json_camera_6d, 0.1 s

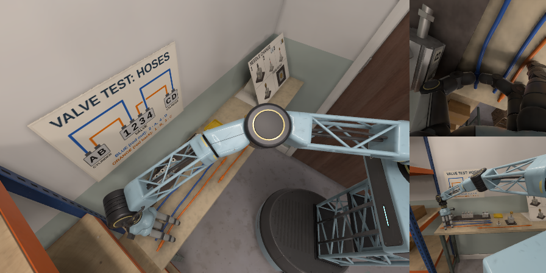R -226 363 750, 5 57 82, 98 13 -16, 5, tips 0 -16 157, 30 109 169, 0 12 159, -30 107 170. Camera 831, 1 -57 -82
{"arm": {"position": [-0.226, 0.363, 0.750], "rotation": [0.198, -0.807, 0.556, 0.979, 0.133, -0.156], "gripper": 0.005, "thumb": [0.000, -0.016, 0.157], "index": [0.030, 0.109, 0.169], "middle": [0.000, 0.012, 0.159], "ring": [-0.030, 0.107, 0.170]}}

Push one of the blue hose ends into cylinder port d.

{"arm": {"position": [-0.224, 0.347, 0.733], "rotation": [0.195, -0.825, 0.531, 0.981, 0.162, -0.109], "gripper": 0.000, "thumb": [0.000, -0.010, 0.154], "index": [0.030, 0.107, 0.169], "middle": [0.000, 0.002, 0.154], "ring": [-0.030, 0.108, 0.169]}}
